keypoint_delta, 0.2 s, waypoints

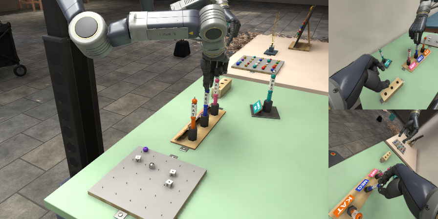R 137 340 817, -1 100 0, 30 1 95, 9, tips 15 33 124, 24 54 126, 7 59 125, -10 40 66, -21 39 60. L 242 282 1130, -21 91 -36, -63 15 76, 18, tips 15 -23 124, 15 -71 126, 6 -43 74, -10 -40 66, -21 -39 59. Base. Camera 487, 0 47 88, 100 0 0

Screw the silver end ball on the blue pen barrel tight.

R498501500498499513507499487t501511498i499499498m499494499r500500497l500500497 L499500500504499496498500503t500500500i500501499m500500500r500500500l500500500 B500500500
